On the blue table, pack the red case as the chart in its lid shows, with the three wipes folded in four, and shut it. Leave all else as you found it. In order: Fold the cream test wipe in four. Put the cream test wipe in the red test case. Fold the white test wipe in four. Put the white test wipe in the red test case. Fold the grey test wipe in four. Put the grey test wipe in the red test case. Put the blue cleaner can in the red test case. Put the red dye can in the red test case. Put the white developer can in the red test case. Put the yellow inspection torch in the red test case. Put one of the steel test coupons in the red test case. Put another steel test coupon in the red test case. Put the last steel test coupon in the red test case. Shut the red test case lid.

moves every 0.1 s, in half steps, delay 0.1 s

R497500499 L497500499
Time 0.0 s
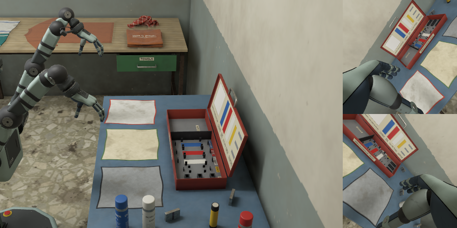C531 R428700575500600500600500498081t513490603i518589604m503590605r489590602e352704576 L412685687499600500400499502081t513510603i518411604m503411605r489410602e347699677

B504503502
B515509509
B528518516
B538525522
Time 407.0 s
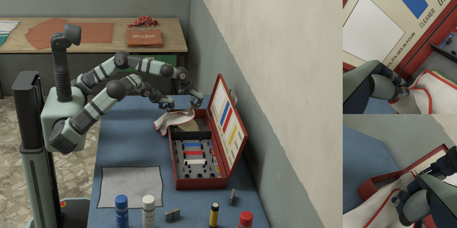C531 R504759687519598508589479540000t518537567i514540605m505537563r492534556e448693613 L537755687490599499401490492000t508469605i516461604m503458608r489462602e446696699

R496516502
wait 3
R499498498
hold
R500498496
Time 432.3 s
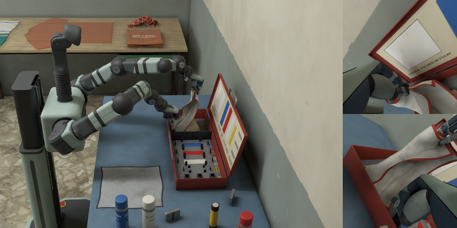C531 R509762668510599504591489540000t517537568i515539604m505537563r492534556e456699596 L538731686505600502412505453000t509469605i516461604m503458608r489462602e444697683

R494476501499482498500 L488486499
R492480502497482497500 L489486501500502500500
R491480500494480492500 L489488501
R491482500491476486500 L489490501
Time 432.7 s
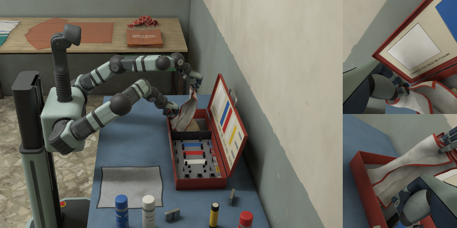C531 R508757668512599503585488552000t517537568i515541605m505537563r492534556e455697593 L536728686504600502411505455000t509469605i516461604m503458608r489462602e443695683

R490482502491476485500 L489490501500502500500
R491482504491476485500 L491488500
R491482504490474483500 L491488500
R491484504488474484500 L491490500
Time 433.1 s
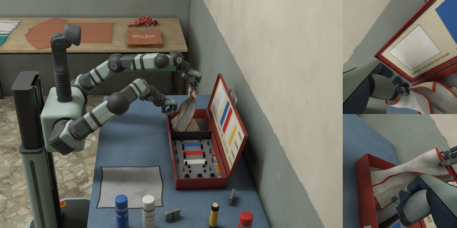C531 R506753669523597500571483568000t517537568i515541605m505537563r492534556e453694590 L535725686504600502410505456000t509469605i516461604m503458608r489462602e441693684

R491484504489474485500 L489490501
R489484505491474485500 L489490501500502500500
R489486505491474485500 L491490500
R490486507490476483500e501502493 L491492500
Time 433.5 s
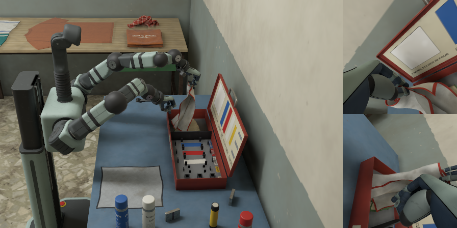C531 R505749670535594497554482582000t517537568i515541605m505537563r492534556e451692588 L533723685504600502410505457000t509469605i516461604m503458608r489462602e440692684

R492488506490476483500 L492494502
R493490508491476485500 L492494502
R493490508490476487500 L494492501499502503500
R491490509490476487500 L493494499
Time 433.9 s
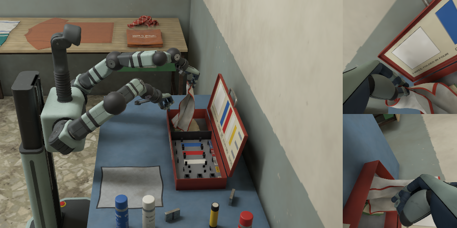C531 R504747671547588498535483592000t517537568i515541605m505537563r492534556e450692586 L532722685504600502410504457000t509469605i516461604m503458608r489462602e439691684

R493492508491478486500 L494496501
R492494506491480486500 L494496501
R492496506492480488500 L494496501
R493496508492482488500
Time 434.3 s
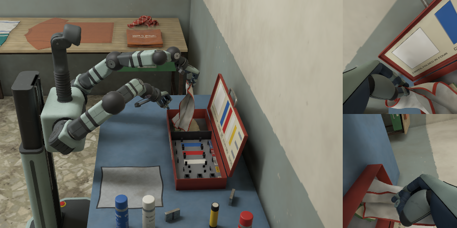C531 R503745673556583500518488598000t517537568i515541605m505537563r492534556e449691585 L532721685503600502410503457000t509469605i516461604m503458608r489462602e439691684

R494498507492482488500 L496498500
R494498507493482490500 L496498500500502500500
R494498507495484489500
R494498507496488491500 L496498502
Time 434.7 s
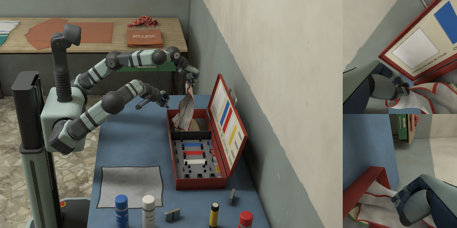C531 R502745675562578504504492600000t517537568i515541605m505537563r492534556e449690585 L532721685503600502409503458000t509469605i516461604m503458608r489462602e439690684

R496498502497494495500 L496498502
R498498501499498498500
hold
hold
hold
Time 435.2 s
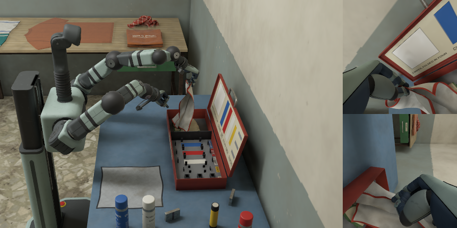C531 R502745675565576505499494600000t517537568i515541605m505537563r492534556e449690585 L532721685503600502409503458000t509469605i516461604m503458608r489462602e439690684

Rt500500507i499507502m500500503r500499500
Rt499493524i499523503m499503518r500498511
Rt497472536i501535502m499522536r499508532
Rt496457529i503541498m499543538r498539545
Rt497460514i501529496m501545524r498553535
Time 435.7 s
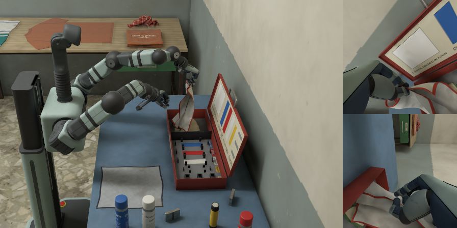C531 R502745675565576505499494600017t515525597i515564608m504545590r491534577e449690585 L532721685503600502409503458000t509469605i516461604m503458608r489462602e439690684

Rt498474501i502519496m499533508
Rt499488498m499517500r500524501
Rm499508500r500511499
hold
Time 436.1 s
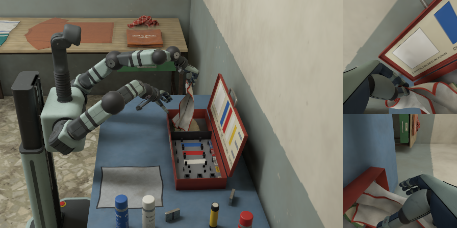C531 R502745675565576505499494600081t513491604i517588605m504587605r490585603e449690585 L532721685503600502409503458000t509469605i516461604m503458608r489462602e439690684

Rr500504499
R498500501t500506501i501498501m500498500r500499499
R502502504498498496500t500509501i500495501m500494500r500495500
R506506508499498494500t500509501i500492501m500491500r500492500
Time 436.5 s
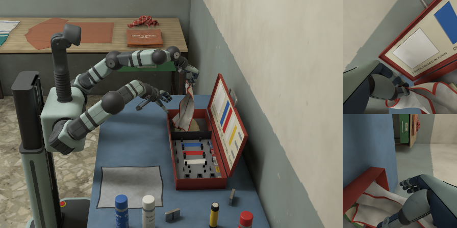C531 R502745675565576505499494600081t512492604i518588605m503588605r490588602e449690585 L532721685503600502409503458000t509469605i516461604m503458608r489462602e439690684

R509508514500500491500t500506500i500490500m500490500r500490500
R511508515499498489500t500506500i500495500m500495500r500495500
R513508514499498487500t500504500i500496500m500495500r500495500
R515510513499498487500t500505501m500499500r500497500
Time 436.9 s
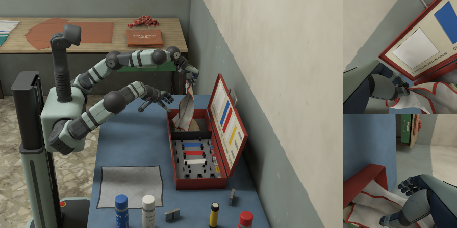C531 R505747678570571506497495600064t513501604i517578605m503579605r490579602e450691587 L532721685503600502409503458000t509469605i516461604m503458608r489462602e439690684

R515512513499498487500t500511500i500494500m500497499
R516514510499498487500t500499500i500498500m500498500
R517514508498498486500t500503500i500498500
R518514505499498487500t500495500i500501500
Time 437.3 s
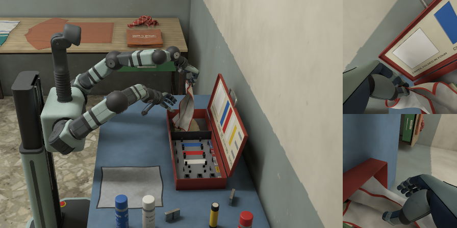C531 R509750681576564506495497600055t513507605i517574605m503576605r490576602e452693591 L532721685503600502409503458000t509469605i516461604m503458608r489462602e439690684

R520512504498498492500
R521514503e518522505
R519514502
R516514501
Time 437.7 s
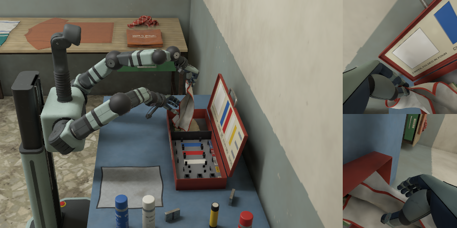C531 R514753682579560506494498600058t512504605i517575605m503575605r490576602e455696593 L531721685503600502409503458000t509469605i516461604m503458608r489462602e439690684

R514512502
R514510502
R514508502
R512508501
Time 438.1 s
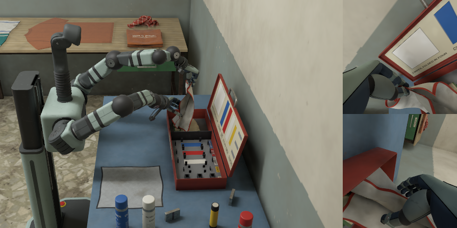C531 R518756682579560506494498600059t512504605i517575605m503575605r490576602e457699594 L532721685503600502409503458000t509469605i516461604m503458608r489462602e439690684

hold
hold
R497498499
hold
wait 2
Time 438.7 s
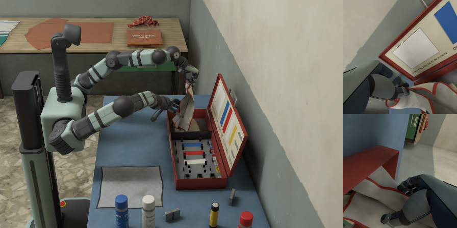C531 R519757682579560506494498600059t512504605i517575605m503575605r490576602e458700594 L532721685503600502409503458000t509469605i516461604m503458608r489462602e439690684

Ri500499500m500498500r500498500
Rt500504500i500495500m500495500r500495500
Rr500495500
Ri500495500m500495500r500495500
Rt500503500i500495500m500495500r500495500
Rt500503500i500495500m500495500r500495500
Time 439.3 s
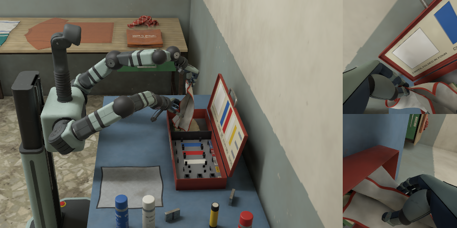C531 R519757682579560506494498600050t513507605i517570605m504570605r490571602e458700594 L532721685503600502409503458000t509469605i516461604m503458608r489462602e439690684

Rt500503500i500495500m500495500r500495500
Rt500504500i500495500m500495500r500495500
Rt500504500i500495500m500495500r500495500
Rt500504500i500495500m500495500r500495500
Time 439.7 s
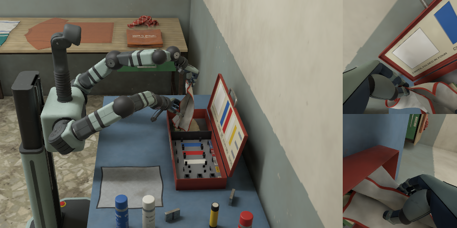C531 R519757682579560506494498600040t513511605i517564605m504564605r490565602e458700594 L532721685503600502409503458000t509469605i516461604m503458608r489462602e439690684

Rt500504500i500495500m500495500r500495500
Rt500505500i500495500m500495500r500495500
Rt500505500i500494500m500495500r500495500
Rt500505500i500494500m500495500r500495500
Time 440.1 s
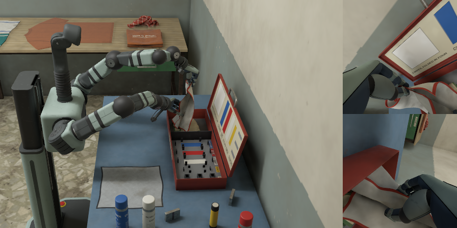C531 R519757682579560506494498600029t513516605i517557605m504558605r490559602e458700594 L532721685503600502409503458000t509469605i516461604m503458608r489462602e439690684

Rt500506500i500494500m500495500r500495500
Rt500506500i500494500m500495500r500495500
Rt500506500i500494500m500494500r500495500
Rt500506500i500494500m500494500r500495500
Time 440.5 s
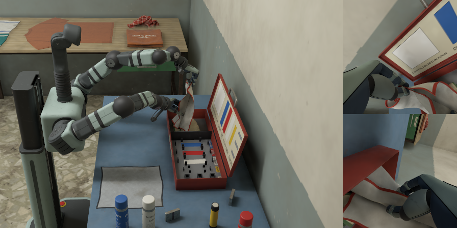C531 R519757682579560506494498600016t513522605i517550606m504552606r490553602e458700594 L532721685503600502409503458000t509469605i516461604m503458608r489462602e439690684

Rt500506500i500494500m500494500r500495500
Rt500506500i500494500m500494500r500495500
Rt500507500i500493499m500494500r500495500
Rt500507500i500493498m500494500r500495500
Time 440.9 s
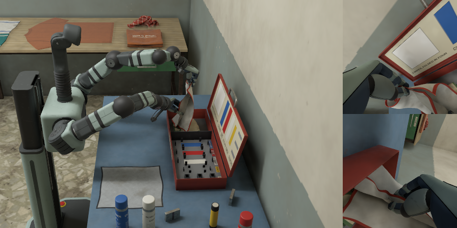C531 R519757682579560506494498600003t513529605i517544606m504544606r490547602e458700594 L532721685503600502409503458000t509469605i516461604m503458608r489462602e439690684

Rt500507499m500494499r500495500
Rt500509499r500495500
Rt501512496i499493497r500495500
Rt502520493i499489496m500494497
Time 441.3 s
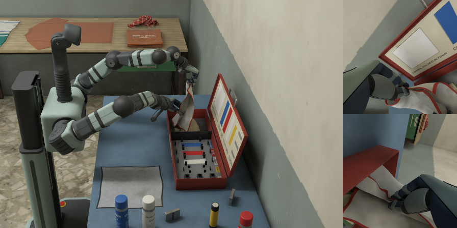C531 R519757682579560506494498600000t512530606i518542606m503541607r490541603e457700594 L532721685503600502409503458000t509469605i516461604m503458608r489462602e439690684

Rt503527489i498485493m501491495
hold
hold
hold
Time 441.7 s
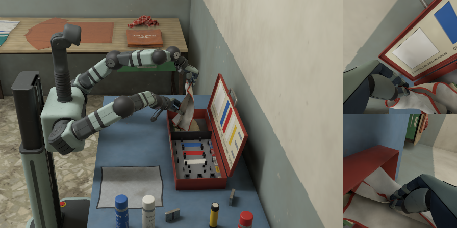C531 R519757682579560506494498600000t512531606i519541605m504541606r490538603e457700594 L532721685503600502409503458000t509469605i516461604m503458608r489462602e439690684

hold
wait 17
R497498495505496502500
R495496489509492505500
R495494485509490505500
